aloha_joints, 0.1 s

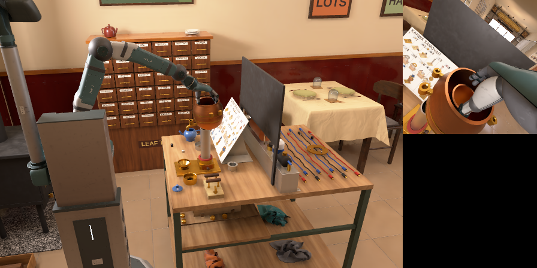R joints 77 14 104 16 10, 218 -579 407, 14 -14 -98, 9 -98 15, 81, tips 14 3 127, 21 102 125, 4 97 128. Torso joints 703. Base. Camera -1300 -286 974, 89 -16 -43, -18 -98 -1
[1.339, 0.251, 1.809, 0.273, 0.173, 0.85, 0.014, 0.003, 0.127, 0.021, 0.102, 0.125, 0.004, 0.097, 0.128, 0.703, 0.000, 0.000, 0.000]

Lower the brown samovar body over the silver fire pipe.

[1.257, 0.154, 1.909, 0.258, 0.175, 1.00, 0.019, -0.039, 0.109, 0.021, 0.106, 0.124, 0.001, 0.138, 0.111, 0.703, 0.000, 0.000, 0.000]
